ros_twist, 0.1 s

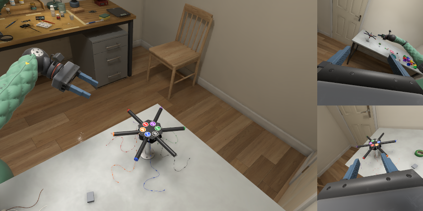R 660 -620 1088, 58 -71 -40, -78 -63 -2, 63. L 789 102 1231, 6 -98 -19, -97 -10 21, 110. Camera 377 -1235 1616, 54 51 -67, 74 -66 11

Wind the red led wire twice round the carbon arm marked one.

right_twist: {linear: {x: 0.106, y: -0.031, z: -0.083}, angular: {x: 0.07, y: 0.13, z: -0.60}}
right_gripper: {position: 0.063}
left_twist: {linear: {x: 0.000, y: 0.000, z: 0.000}, angular: {x: 0.00, y: 0.00, z: 0.00}}
left_gripper: {position: 0.110}
